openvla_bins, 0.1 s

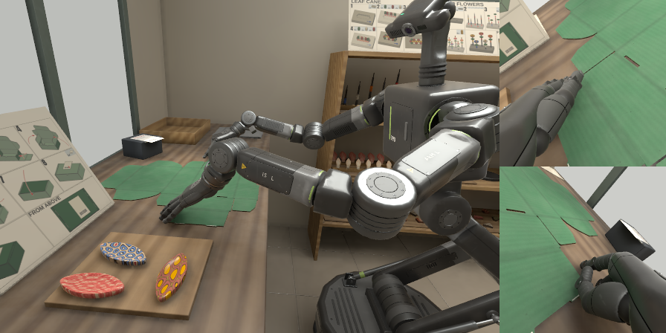R -147 -39 1209, -30 93 21, -85 -16 -51, 0, tips 33 78 94, 29 108 123, 6 40 64, -10 38 59, -22 37 55. L -122 136 720, 10 87 48, 97 1 -22, 29, tips 55 -104 74, 26 -141 100, 5 -154 101, -18 -145 98, -40 -121 88. Base. Camera 1167, 4 -93 -35

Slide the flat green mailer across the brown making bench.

128 128 128 128 128 128 0 128 128 128 128 127 128 128 128 128 128 128 128 128 128 128 128 128 128 128 128 128 75 128 128 128 128 128 128 128 128 128 128 128 128 128 128 128 128 128 128
